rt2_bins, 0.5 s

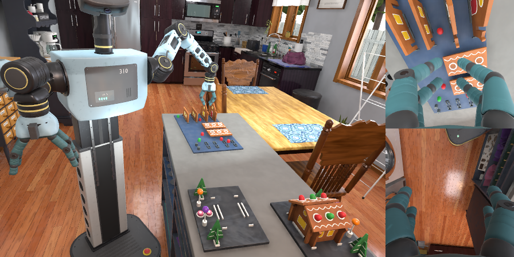R 331 -290 290, 0 0 -100, 36 93 0, 112, tips 19 -66 131, 19 66 131, -19 66 131, -19 -66 131. L -36 674 161, 0 -1 -100, 65 76 0, 22, tips 19 19 131, 19 -19 131, -19 -19 131, -19 19 131. Base. Camera 935 -371 653, -65 63 -43, 67 74 8

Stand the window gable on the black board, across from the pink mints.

0 128 128 128 128 128 128 0 128 128 128 128 128 128 128 128 128 128 128 128 86 167 121 128 128 165 205 128 128 128 128 128 128 128 128 128 128 128 128 128 128 128
